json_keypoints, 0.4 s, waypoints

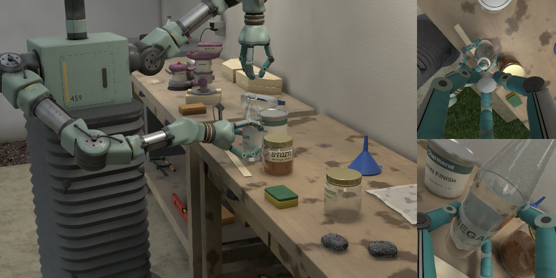R 356 435 77, 7 97 -23, 100 -7 0, 69, tips 0 -47 147, 34 19 146, -36 21 146. L 348 440 275, 0 0 -100, 31 95 0, 23, tips 0 20 146, 17 -9 146, -17 -10 146. Camera 1903 -570 664, -84 46 -30, 48 87 -2
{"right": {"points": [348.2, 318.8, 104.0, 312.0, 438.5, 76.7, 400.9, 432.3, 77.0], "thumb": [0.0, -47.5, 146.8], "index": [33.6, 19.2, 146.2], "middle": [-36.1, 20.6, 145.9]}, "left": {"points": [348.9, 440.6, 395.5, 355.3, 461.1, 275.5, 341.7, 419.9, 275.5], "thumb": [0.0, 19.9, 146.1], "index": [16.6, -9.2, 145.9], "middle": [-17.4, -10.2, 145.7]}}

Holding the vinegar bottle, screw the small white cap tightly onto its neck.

{"right": {"points": [348.6, 318.6, 103.4, 319.8, 437.8, 76.2, 393.9, 432.6, 76.4], "thumb": [0.0, -32.0, 144.4], "index": [27.6, 8.8, 144.0], "middle": [-32.9, 10.4, 144.2]}, "left": {"points": [348.2, 440.8, 395.4, 340.6, 452.8, 275.4, 356.5, 428.8, 275.5], "thumb": [0.0, 9.7, 141.8], "index": [5.2, -2.5, 139.9], "middle": [-5.5, -2.5, 139.2]}}
